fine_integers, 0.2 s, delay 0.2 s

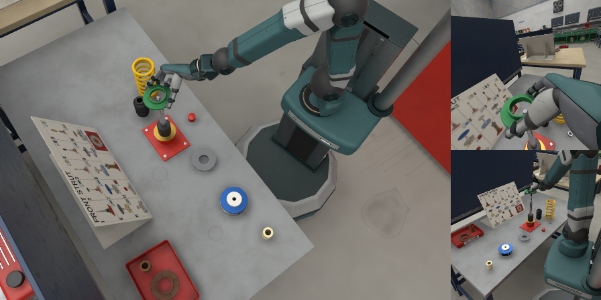R 444 -373 327, 76 -5 -64, -6 -100 0, 57, tips 16 -3 125, 14 94 127, 6 45 63. Base. Camera 825 138 1372, -33 -21 -92, -64 77 6
44427,-37313,32712,28216,-868,13159,5718,1610,-268,12544,1437,9407,12694,598,4494,6283,0,0,0

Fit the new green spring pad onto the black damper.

44180,-37703,22582,28216,-986,13175,4314,1622,186,12620,1441,9118,12782,599,4499,6278,-8,-2,4
